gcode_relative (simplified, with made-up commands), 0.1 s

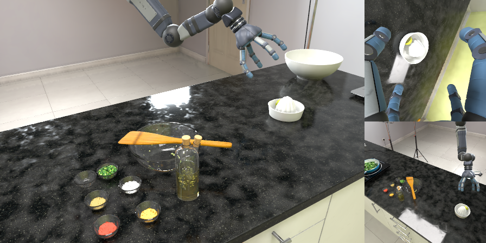R 513 337 182, 58 38 -72, 81 -36 47, 143, tips 0 -79 147, 79 0 147, 0 79 147, -79 0 146. Base. Camera 1276 -421 512, -77 41 -48, 48 87 -3

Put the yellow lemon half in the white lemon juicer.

G91 G1 X0.0 Y0.0 Z0.0 A0.0 B0.0 C0.0 S150.1
